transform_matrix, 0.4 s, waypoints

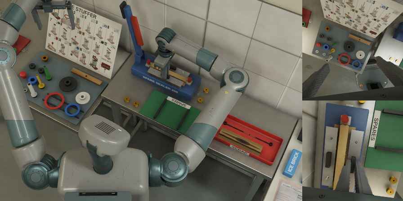R 627 -227 909, 0 0 -100, -87 50 0, 11. L 681 231 1192, 0 0 -100, 0 -100 0, 128. Base. Camera -488 -181 2447, 53 1 -85, 0 -100 -2
right matrix: -0.500 -0.866 -0.001 0.627 -0.866 0.500 0.002 -0.227 -0.001 0.002 -1.000 0.909; gripper: 0.011
left matrix: 1.000 0.001 -0.002 0.681 0.001 -1.000 0.002 0.231 -0.002 -0.002 -1.000 1.192; gripper: 0.128
base: 0.000 0.000 0.000

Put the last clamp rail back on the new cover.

right matrix: -0.500 -0.866 0.000 0.627 -0.866 0.500 0.002 -0.227 -0.002 0.001 -1.000 0.898; gripper: 0.000
left matrix: 1.000 0.001 -0.001 0.681 0.001 -1.000 0.002 0.230 -0.001 -0.002 -1.000 1.192
